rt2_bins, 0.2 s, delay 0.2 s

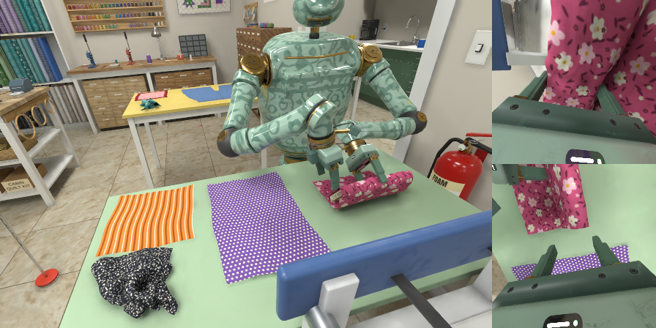R 483 -135 931, 1 26 -97, 100 -1 1, 68. L 481 38 863, 83 0 -56, -56 0 -83, 88. Base. Camera 995 -493 1338, -84 19 -51, 25 97 -5

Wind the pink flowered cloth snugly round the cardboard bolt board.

0 138 141 129 129 154 128 97 128 128 128 128 128 128 59 128 128 128
